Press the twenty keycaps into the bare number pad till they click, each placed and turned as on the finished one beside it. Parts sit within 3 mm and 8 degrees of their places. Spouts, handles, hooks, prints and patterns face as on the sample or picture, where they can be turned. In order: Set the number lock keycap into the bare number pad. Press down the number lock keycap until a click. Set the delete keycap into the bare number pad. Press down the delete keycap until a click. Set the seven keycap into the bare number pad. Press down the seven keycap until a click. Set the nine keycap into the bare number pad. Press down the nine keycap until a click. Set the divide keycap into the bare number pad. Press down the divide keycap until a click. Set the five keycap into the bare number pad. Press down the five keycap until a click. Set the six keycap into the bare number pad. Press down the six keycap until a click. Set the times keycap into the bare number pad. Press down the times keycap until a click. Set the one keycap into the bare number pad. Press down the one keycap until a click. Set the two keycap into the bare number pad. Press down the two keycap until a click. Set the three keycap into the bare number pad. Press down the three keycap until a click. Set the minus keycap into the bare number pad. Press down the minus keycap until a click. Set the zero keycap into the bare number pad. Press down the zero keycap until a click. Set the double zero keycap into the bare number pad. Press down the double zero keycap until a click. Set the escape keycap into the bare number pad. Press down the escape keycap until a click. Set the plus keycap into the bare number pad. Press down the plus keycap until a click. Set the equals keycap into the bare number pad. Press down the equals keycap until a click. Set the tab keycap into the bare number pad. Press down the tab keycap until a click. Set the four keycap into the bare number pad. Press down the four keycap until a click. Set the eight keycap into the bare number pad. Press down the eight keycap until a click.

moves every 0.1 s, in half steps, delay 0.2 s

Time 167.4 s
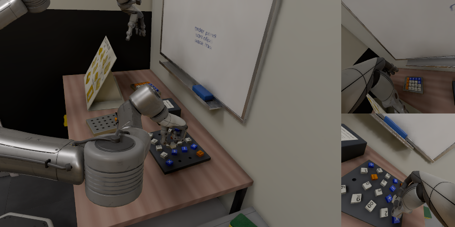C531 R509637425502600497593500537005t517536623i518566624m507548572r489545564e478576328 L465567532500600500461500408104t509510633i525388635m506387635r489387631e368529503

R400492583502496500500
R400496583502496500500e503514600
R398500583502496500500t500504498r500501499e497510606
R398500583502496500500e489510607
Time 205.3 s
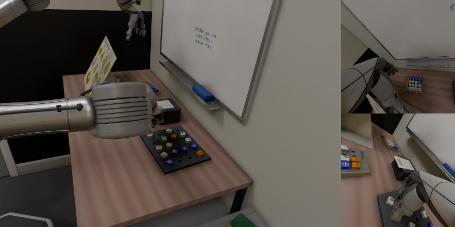C531 R490642451504600498534500594013t516530622i518572624m507547580r490544571e478558345 L465568533500600500461500408104t509510633i525388635m506387635r489387631e368528503

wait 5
R496498500
hold
hold
hold
R494520502500498500500
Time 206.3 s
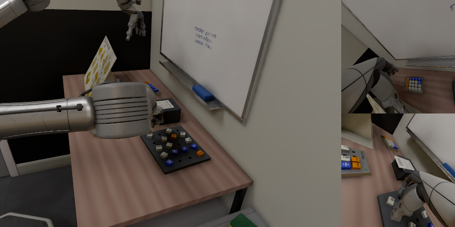C531 R490642451504600498534500594013t516530622i518572624m507547580r490544571e478558345 L465568532500600500461500408104t509510633i525388635m506387635r489387631e368528503

R492538503500496500500t500502500i500498500
R494536504500496500500t501505500i500495500
R496520502
R498506500t501505500i501495500
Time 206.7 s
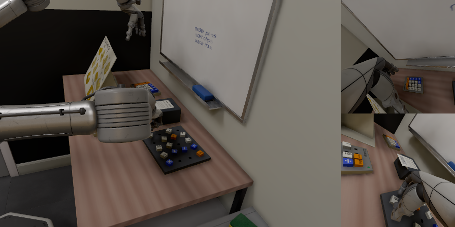C531 R489648451504600498533500595011t517531622i518571624m507547580r490544571e479561346 L465568532500600500461500408104t509510633i525388635m506387635r489387631e368528503

Rt500502500i500495500
Rt500499500i500498500
Rt500503499i500497498m500500499
Rt501505499i501497498m500500497r500500497
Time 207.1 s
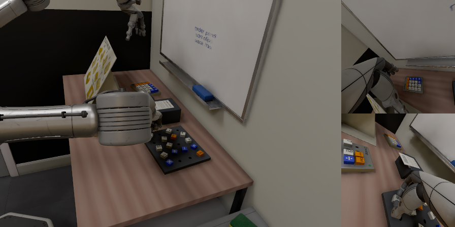C531 R489649452504600499532500595006t517535623i518566624m507547580r490544571e479563346 L465567532500600500461500408104t509510633i525388635m506387635r489387631e368528503

Rm500500496
Rr500500497
R498492498i500497499m500500497r500500497
R498482500m500500497r500500497e498482506
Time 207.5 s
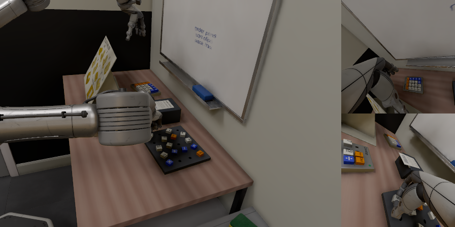C531 R489649452504600499532500595005t517535622i519566623m507547577r490544568e479563346 L465567532500600500461500408104t509510633i525388635m506387635r489387631e368528503

R498466500e496470506
R492450501500496500500m500501497r499501498
R461442513500482500500
R424442529502466502500
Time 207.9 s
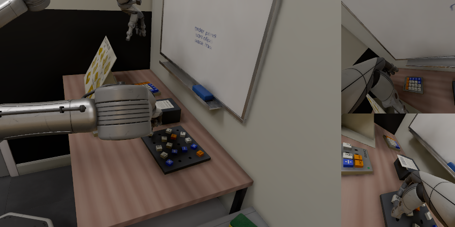C531 R489645451504600499532500595005t517536623i518566624m507547573r490544565e478560346 L465568533500600500461500408104t509510633i525388635m506387635r489387631e368528504

R393458541502452502500
R379478546502442504500e486458559
R370496547502438506500e483460577
R372506547502440506500e478464591
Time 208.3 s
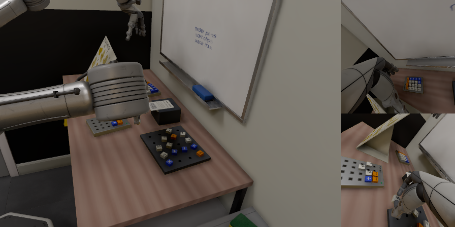C531 R472635458503600501505499600005t517536623i518566624m507548571r489545564e476551349 L465567532500600500461500408104t509510633i525388635m506387635r489387631e368528504

R383516542502446504500e478478591
R401522535502454504500e482498581
R432524523502470504500e492516558
R461522513500484502500e498520536
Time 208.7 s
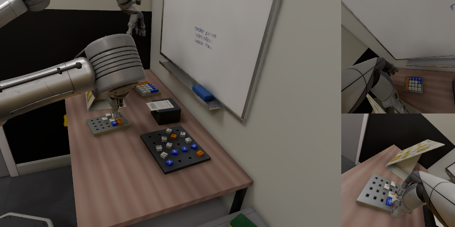C531 R448637467499600502465498594005t517536623i518566624m507548571r489545564e472544365 L465568533500600500461500408104t509510633i525388635m506387635r489387631e368528503

R482514503
R492504499500498502500
hold
hold
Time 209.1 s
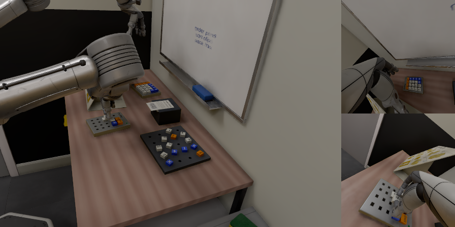C531 R440641470498600502455497589005t517536623i518566624m507548571r489545564e471545374 L465568533500600500461500408104t509510633i525388635m506387635r489387631e368528504

R498500498
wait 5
R498498496
hold
hold
